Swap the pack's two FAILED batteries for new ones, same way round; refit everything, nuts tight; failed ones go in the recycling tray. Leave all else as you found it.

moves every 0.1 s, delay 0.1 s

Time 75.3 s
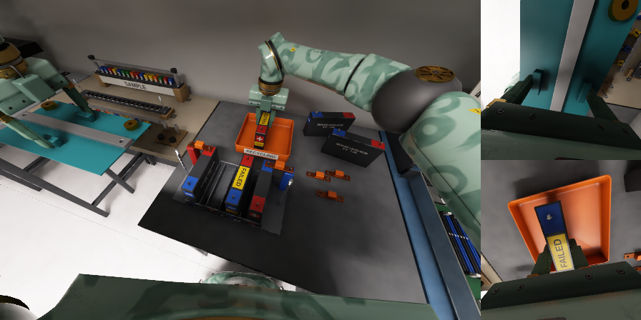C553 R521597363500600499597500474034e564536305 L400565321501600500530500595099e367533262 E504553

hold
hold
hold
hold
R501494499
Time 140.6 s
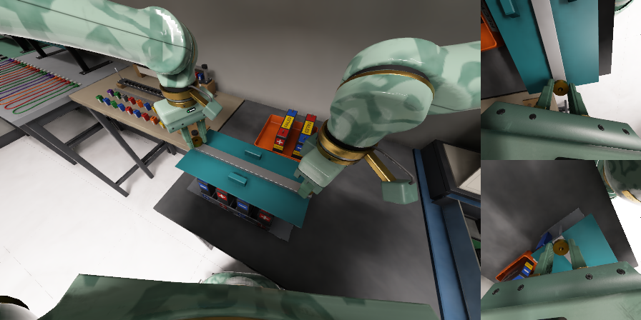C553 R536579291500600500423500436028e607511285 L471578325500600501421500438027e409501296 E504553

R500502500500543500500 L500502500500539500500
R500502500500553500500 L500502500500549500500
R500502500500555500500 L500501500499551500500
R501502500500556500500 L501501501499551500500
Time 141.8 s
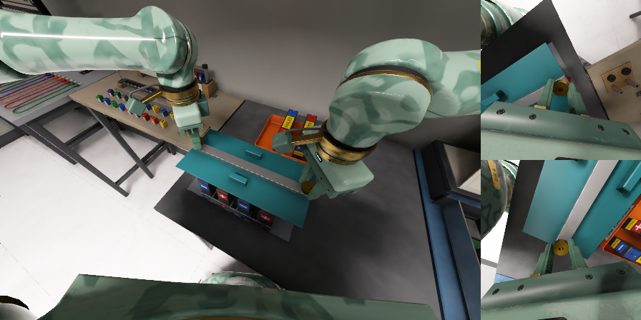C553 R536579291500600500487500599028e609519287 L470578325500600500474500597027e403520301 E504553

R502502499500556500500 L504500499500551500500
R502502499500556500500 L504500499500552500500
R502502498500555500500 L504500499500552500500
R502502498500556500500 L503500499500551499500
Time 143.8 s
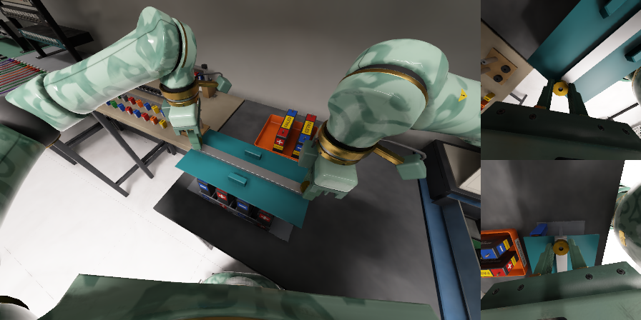C553 R536579291500600500473500404028e607540291 L471579325500600500513500401027e405546304 E504553

R500502499500457500500 L499499500500459500500
R500500500500448500500 L499499500500450500500
R499499500500448500500 L499499500500450500500
R500499500500448500500 L500500500500451500500
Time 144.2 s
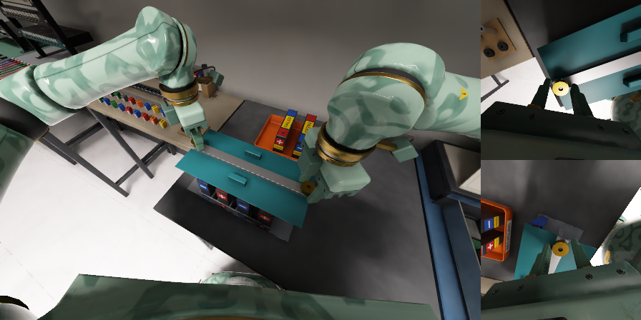C553 R536580291500600499523499403038e607536290 L470579325500600500557500418039e404541304 E504553

R500499499500447500500 L500500499500451500500
R500499499501448500500 L500499499500451500500
R500500499501447500500 L500499499500450500500
R500500500500447500500 L499500500500450500500
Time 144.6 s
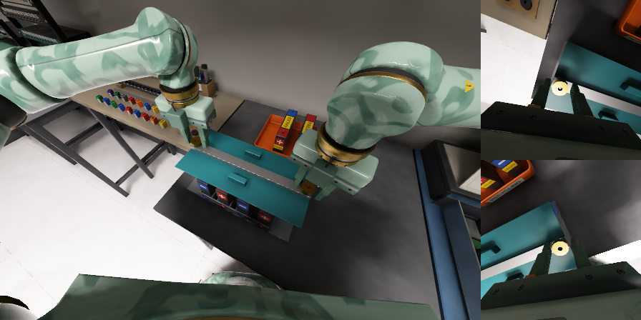C553 R536580291500600500585500447038e608531290 L470579325500600500597500477039e403533303 E504553

R500499500500448500500 L500500500500451500500
R500499500500447500500 L500499499500450500500
R500499499500447500500 L500499499500450500500
R500500499500447500500 L500499499500450499500
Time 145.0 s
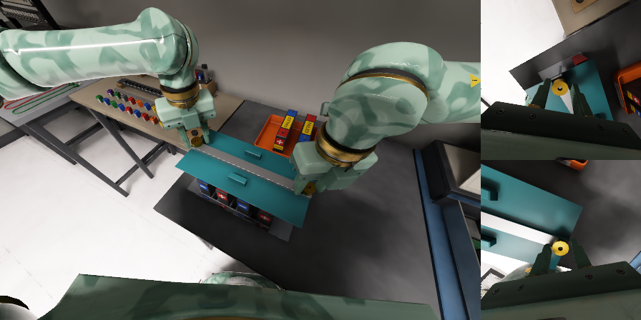C553 R536580291500600500598500522038e608526289 L470579325500600500587500549039e403526302 E504553

R500500499500447500500 L500500499500451499500
R500499500500448500500 L500500499500451500500
R500499500500448500500 L500499500500451500500
R500499499500448500500 L500499500500451500500
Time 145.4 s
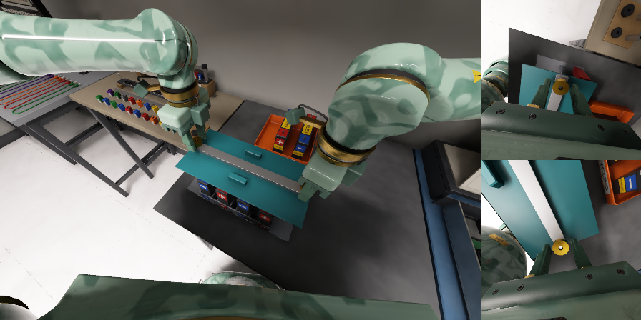C553 R536580291500600500554500584038e608522288 L470579325500600500531500595039e403519301 E504553

R500500499500448500500 L500500499500451500500
R500500499500447500500 L500500499500451500500
R500500500500447500500 L500499499500450500500
R500499500500447500500 L499499499500450500500
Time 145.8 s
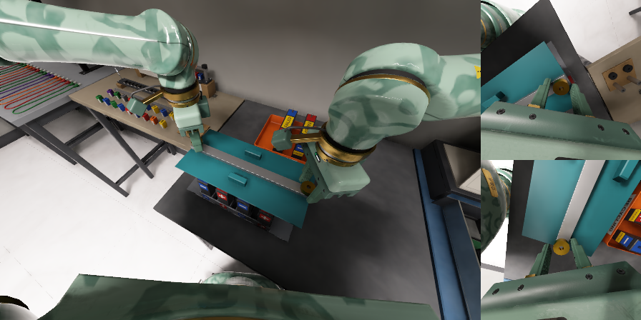C553 R536580291500600500479500598038e608519287 L470579325500600500460500592039e405512300 E504553

R500499500500447500500 L499499499500450500500
R500499500500447500500e498490497 L500500499500450500500
R500500499500447500500 L500500500501450500500
R500500499500447500500 L500500500501451500500
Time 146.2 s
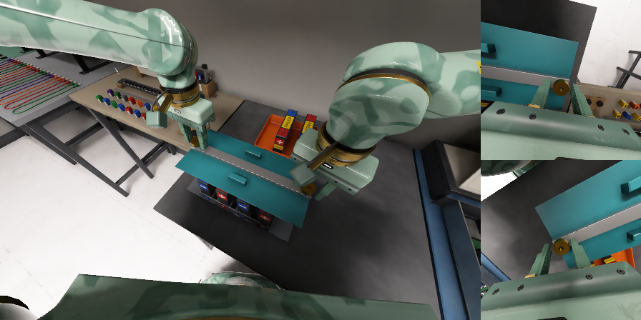C553 R536580291500600500416500554038e608515286 L470579325500600500408500540039e407505298 E504553

R500499499500448500500 L500499499500451499500
R499499500500448500500 L500499499500451499500e503492497
R500500500500455500461 L500499499500458500461e500500500
R500500500500492500500 L500500500500494500500
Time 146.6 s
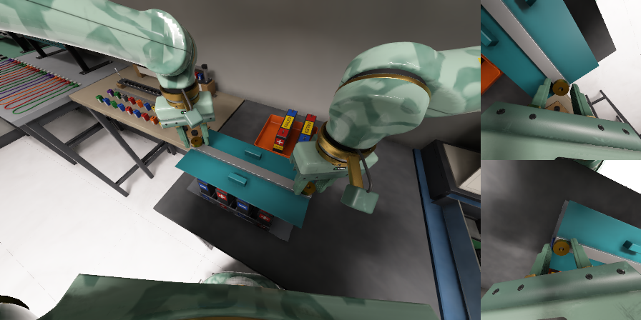C553 R536580291500600500402500479038e607513285 L470579325500600500405500468039e410499296 E504553

R500500500500532500500 L500500500500533500500
R500500500500551500500 L500500500500553500500
R500500500500555500500 L500500500500557500500
R501500500500555500500 L500499500500557500500
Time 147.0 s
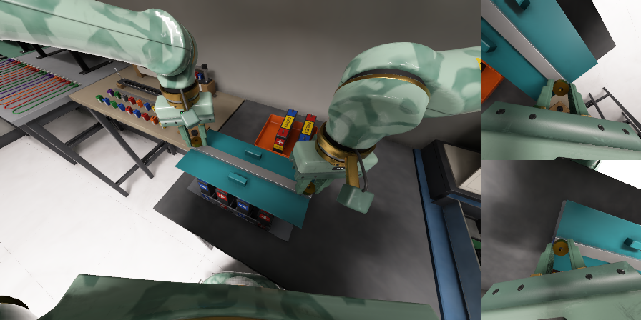C553 R536580291500600500400500504027e607514286 L470579325500600500400500494029e407504297 E504553

R501500500500555500500 L501499500500556500500
R501500500500555500500 L501499500500556500500
R501500500500554500500 L501499500500555500500
R501500500500555500500e500504501 L501499500500556500500
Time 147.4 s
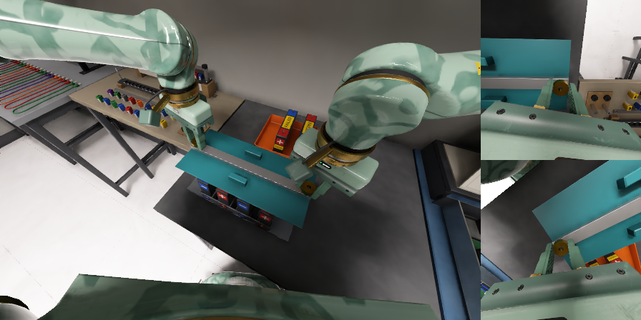C553 R536580291500600500434500575027e608517287 L470579325500600500429500570029e404512300 E504553

R501500499500556500500 L501499500500556500500
R501500499500556500500 L502499500500556500500
R501500499500555500500 L502499500500556500500
R501500499500555500500 L502499500500556500500
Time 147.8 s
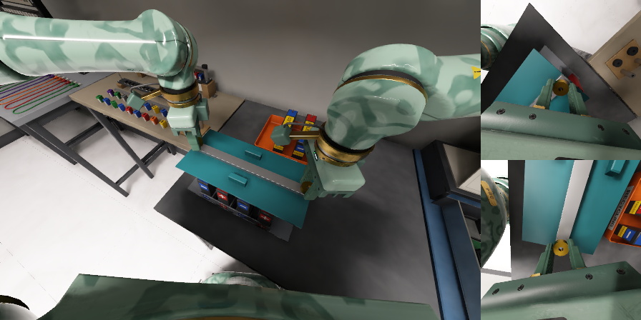C553 R536580291500600500510500600027e608520287 L470579325500600500504500600029e403521301 E504553

R501500499500555500500 L502499500500556500500
R501500499500555500500 L502498500500556500500
R501500499500555500500 L502498500501556500500
R501500498500555500500 L501498500501557500500
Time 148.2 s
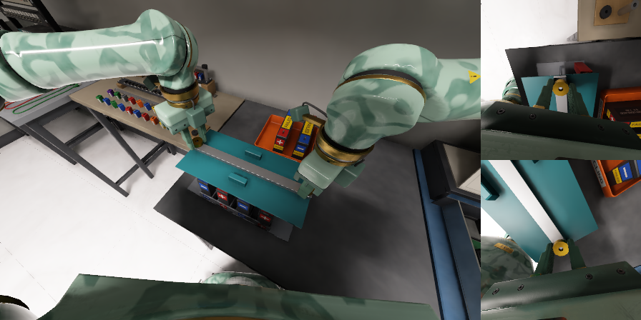C553 R536580291500600500579500562027e608524288 L470579325500600500576500565029e403528302 E504553

R501500498500555500500 L501498499501556500500
R501500498500555500500 L501498499501556500500
R501500498500554500500 L501498500501555500500e504520502
R501500498500555500500 L501498500501556500500
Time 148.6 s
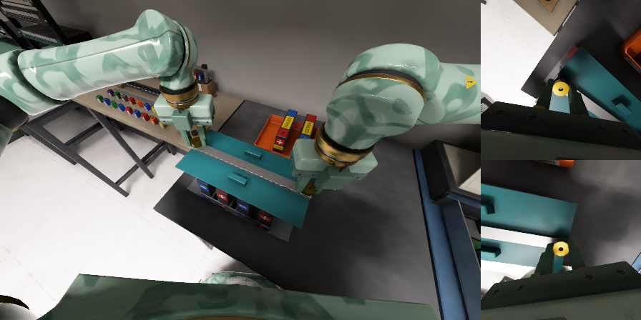C553 R536580291500600500599500485027e608528289 L470579325500600500599500488029e403536303 E504553

R501500498500555500500 L501498500501556500500
R500500498500556500500 L500498500501556501500
R500500498500556500500 L500498500501557501500
R500500499500555500500 L500498500501556500500e503508501
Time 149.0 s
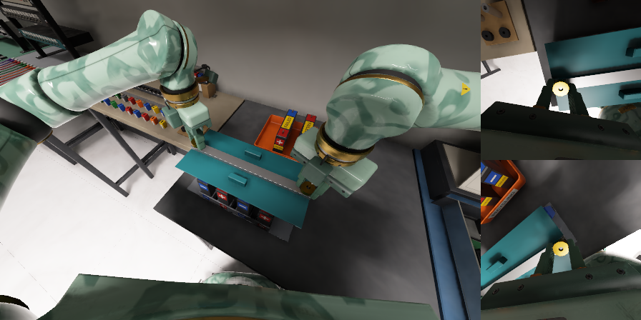C553 R536580291500600500557500418027e608534290 L470580325500600500558500418029e405544304 E504553

R500500499500555500500 L500498500501556500500
R500500499500555500500 L500498501501556501500
R500500499500551500500 L500498501501553500500
R500500499500531500500 L500498501501532500500
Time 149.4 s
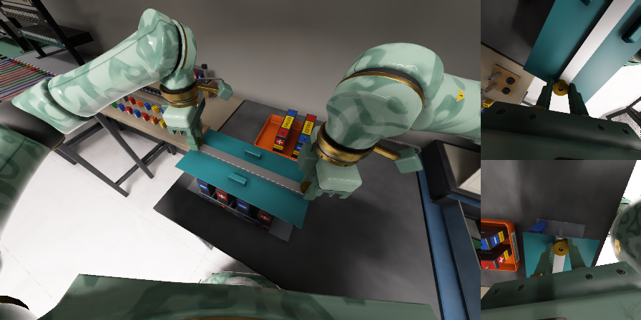C553 R536580291500600500478500402027e607540291 L470579325500600499478499403029e406549304 E504553

R500500499500512500500 L500498501502511500500
hold
L500498501501500500500
hold
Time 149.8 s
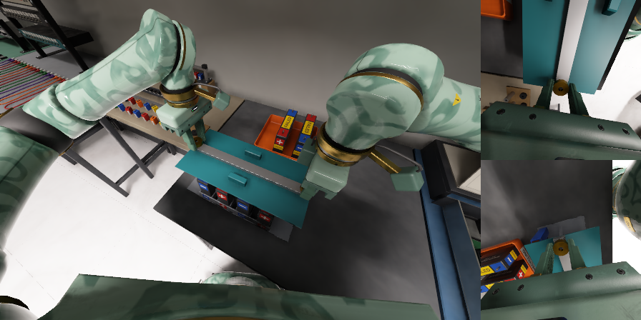C553 R536580291500600500452500413027e606542291 L470579325500600499451499413029e407552304 E504553

hold
R500500500500477500512 L500498501501477500510
R500500500500454500500 L500498501501454500500
R500499500500446500500 L500498501501445500500
R500499499500446500500 L500499499500445500500
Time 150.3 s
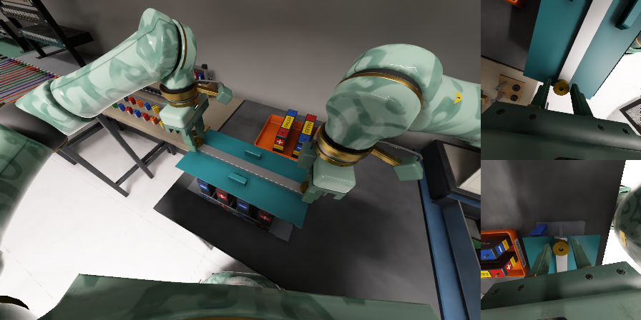C553 R536580291500600499483499401039e607539291 L470579325500600500481500402039e406548304 E504553

R500499499501445500500 L500499499500445499500
R500499500501446500500 L500499499500446499500
R500499500500446500500 L500500499500446499500
R500499500500445500500 L500500499500446500500
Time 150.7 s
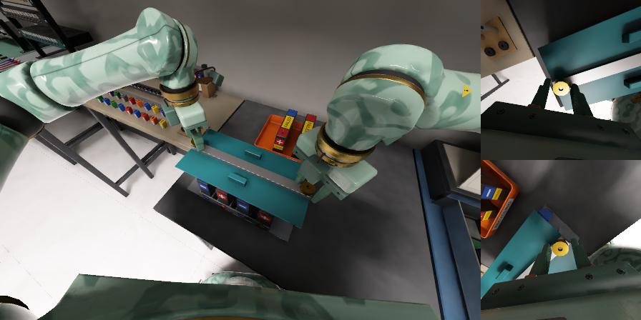C553 R536580291500600500559500419039e608533290 L470579325500600500558500419039e403539304 E504553

R500499499500445500500 L500499499500445500500e497484498
R500500499500446500500 L500499499500445499500
R500500500500445500500 L500499499500445499500
R500499500500445500500 L499500499500446500500
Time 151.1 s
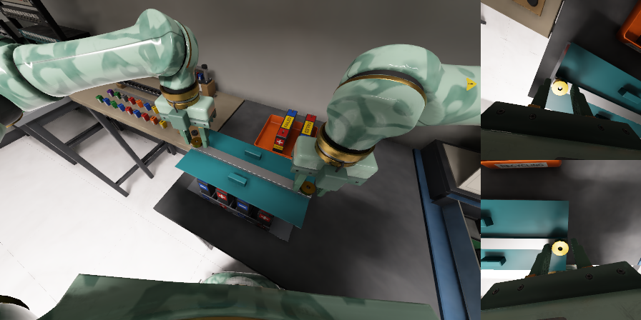C553 R536580291500600500599500488039e608528289 L470579325500600501599500488039e402532303 E504553

R500499499500445500500 L500500499500446500500
R500499499500445500500 L500499499500446500500
R500499499500445500500 L500499499500446499500
R500500500500445500500 L500499500500445499500
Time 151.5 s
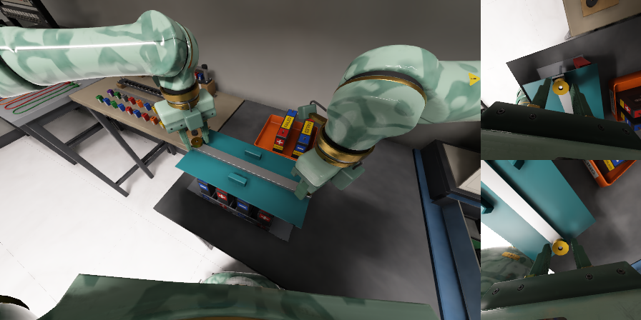C553 R536580291500600500577500563039e608524288 L470579325500600501578500562039e403524302 E504553

R500499500500445500500 L500499500500445500500
R500499500500445500500 L500499499500445500500
R500499499500445500500 L500500499500445500500
R499500499500445500500 L499500499500445499500
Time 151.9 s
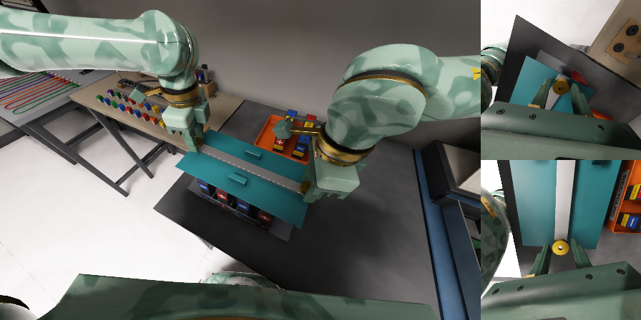C553 R536580291500600500507500600039e608520287 L470579325500600501508499600039e403516301 E504553

R500500499500446500500 L500499499500446499500
R500499500500445500500 L500499499500445500500
R500499500500446500500 L500500499500446500500
R500500499500446500500 L500500499500446500500
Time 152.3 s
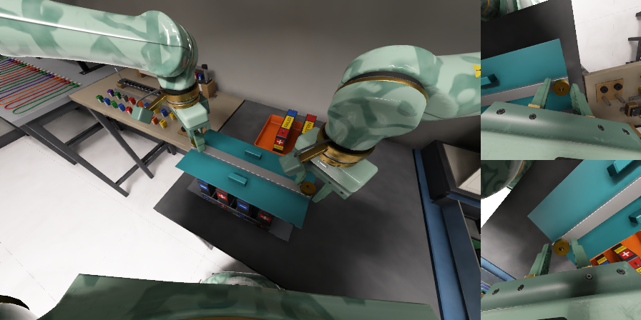C553 R536580291500600500432500573039e608517286 L470579325500600501433499574039e406509299 E504553

R500499499500445500500 L499500499500445500500
R500499500500445500500 L499499499500446500500
R500499500500446500500e498490498 L500499499500446499500e508486495
R500500499500453500461 L500499499501453499461e505492497
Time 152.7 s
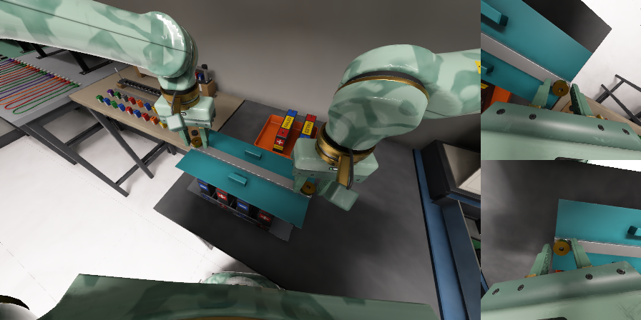C553 R536580291500600500400500501039e608514286 L470579325499600500400499502039e409501296 E504553

R500500499500490500500 L500500499500491500500
R500500499500531500500 L499499500500532500500
R500500500500551500500 L499499500500552500500
R500500500500556500500 L500499500500557500500
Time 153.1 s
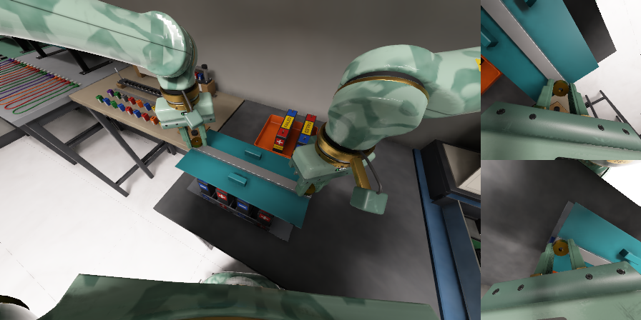C553 R536580291500600500401500484027e607513285 L470579325500600500401500486028e408501296 E504553

R501499500500556500500 L500499500500557500500
R501499500500555500500 L501499500500555500500
R501499500500555500500 L501499500500556500500
R501499500500555500500 L501499500500556500500
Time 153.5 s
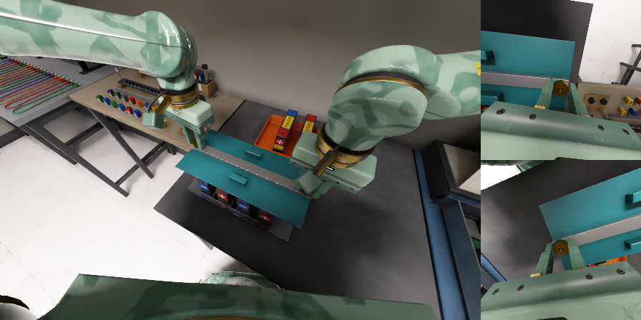C553 R536580291500600500421500561027e608516286 L470579325500600500423500564028e405510299 E504553

R501499500500555500500 L502498499500556500500
R501499500500556500500 L502498499500556500500
R502500499500556500500 L502498499500556500500
R502500499500555500500 L502498499501556500500
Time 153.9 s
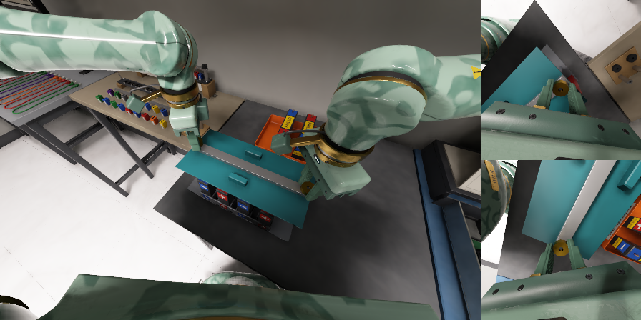C553 R536580291500600500490500600027e608519287 L470579325500600500495500600028e403518301 E504553

R502499499500555500500e501507501 L502498498501556500500
R502499499500555500500 L502498498500556500500
R502499499500554500500 L502498498500555500500
R502499498500555500500 L502498498500556500500
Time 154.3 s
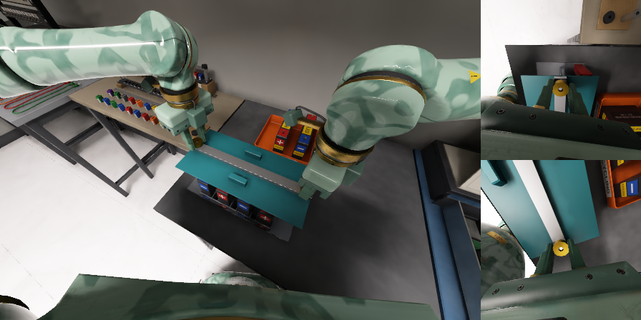C553 R536580291500600500565500576027e608523288 L470580325500600500570500571028e402526302 E504553

R501499498500556500500 L502498497500557500500
R501499498500555500500 L501498497500556500500
R501499498500555500500 L501498497500556500500
R501500498500556500500 L501498497500556500500
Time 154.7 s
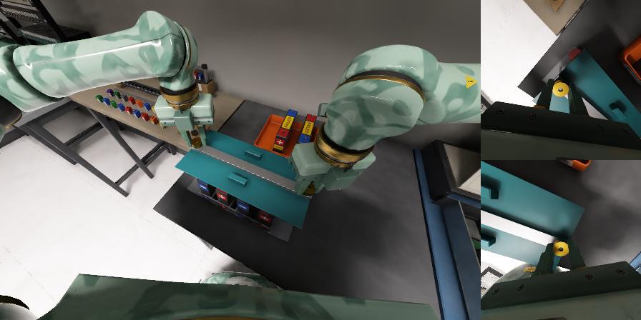C553 R536580291500600500600500505027e608527289 L470580325500600500600500497028e402534303 E504553

R501500498500556500500 L500497497500556501500
R501500498500554500500 L500497498500556501500
R500499498500554500500 L500498499501556501500
R500499498500555500500 L500498499501556500500
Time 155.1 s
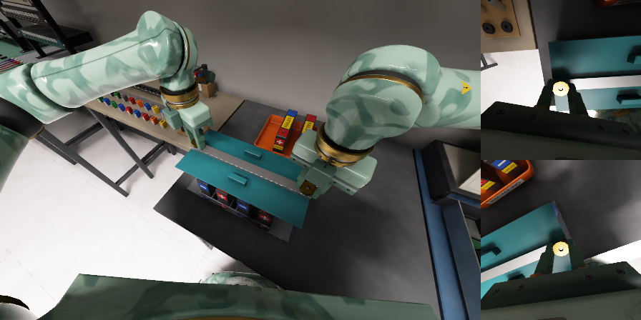C553 R536580291500600500572500430027e608532290 L470580325500600500565500424027e404541304 E504553

R500499498500555500500 L500498499501555500500
R500499499500555500500 L500498499501556501500
R500499499500555500500 L500497499501556501500
R500499499500551500500 L500497500501551500500
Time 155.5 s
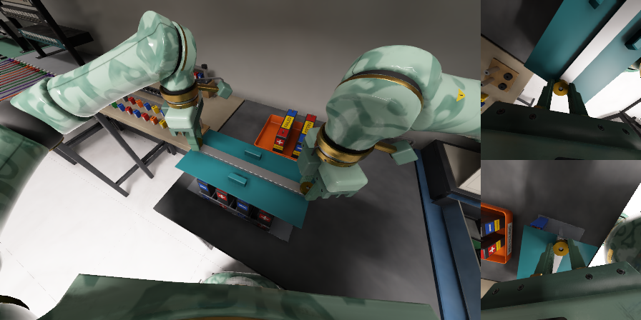C553 R536580291500600500498500400027e607538290 L470580325500600500487500401027e406549304 E504553

R500499499500532500500 L500497500501532500500
R500499499500512500500 L500497500501512500500
hold
hold
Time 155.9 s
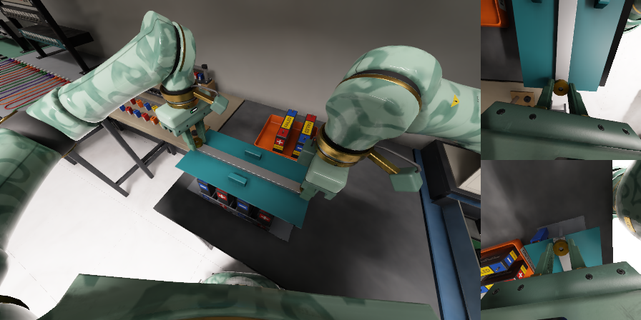C553 R536580291500600500451500413027e606542291 L470580325500600500441500419027e407553304 E504553

R500499500500477500512 L500497500501476500512
R500499500500454500500 L500497500501453500500
R500499499501446500500 L500499499500444500500
R500500499500445500500 L500500499500444499500
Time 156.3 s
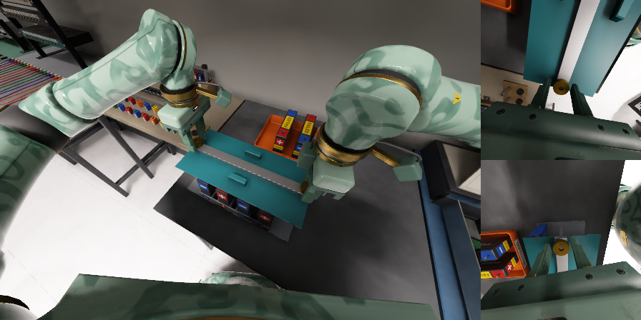C553 R536580291500600499482499402039e607539291 L470579325500600500470500405039e406549304 E504553

R500500499500446500500 L500500499500445499500
R500499500500445500500 L500499499500445499500
R500499500500446500500 L500499499500446500500
R500499500500445500500 L500499499500444500500e497484499
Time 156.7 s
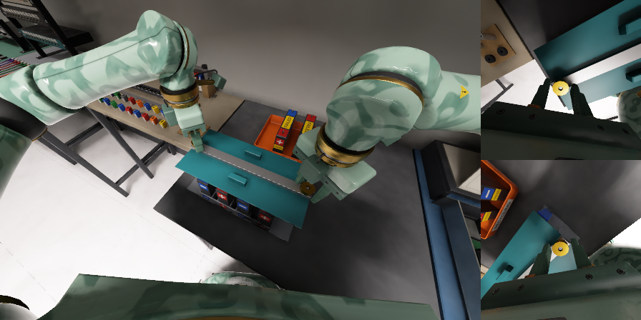C553 R536580291500600500558500419039e608534290 L470579325500600500550500413039e403540304 E504553

R500499499500445500500 L500500500500444499500
R500499499500445500500 L500500500500445499500
R500499499500446500500 L499499499500445500500
R500500499500446500500 L500499499500445500500
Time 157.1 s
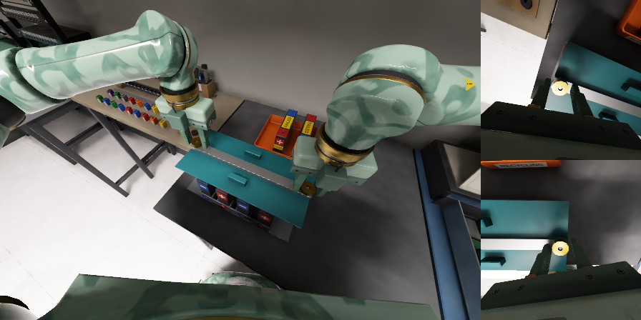C553 R536580291500600499599500488039e608528289 L470579325500600501598500479039e402533303 E504553

R500500499500446500500 L500499499500446500500
R499499500500445501500 L500499499500445499500
R500499500500444501500 L500499499500444499500
R500499500500445500500e500487497 L500500499500444500500
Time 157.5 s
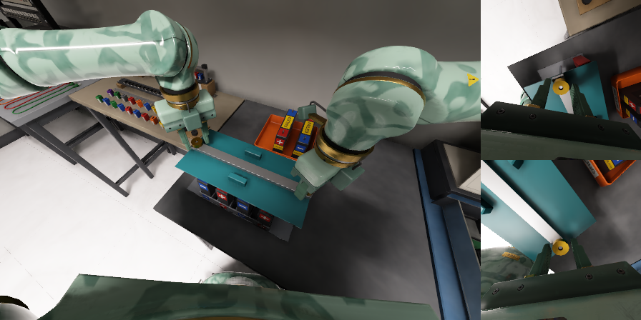C553 R536580291500600500578500563039e608524288 L470579325500600501582500557039e402525302 E504553

R500499499501445500500 L500500499500445500500
R500499499501445500500 L500499500500444499500
R500500499500446500500 L500499499500445499500
R500500500500445500500 L500499499500445500500
